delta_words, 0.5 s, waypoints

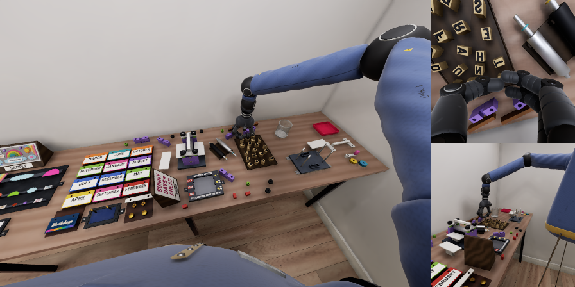R 172 683 669, 0 100 0, -98 0 21, 0, tips 0 -9 156, 15 5 159, -15 14 159. Base. Camera 761, 0 75 67, 100 0 0

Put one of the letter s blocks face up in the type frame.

R right 7 up 2 away 15 cw 22 open 21t500487502i500516501m500507501 B500500500
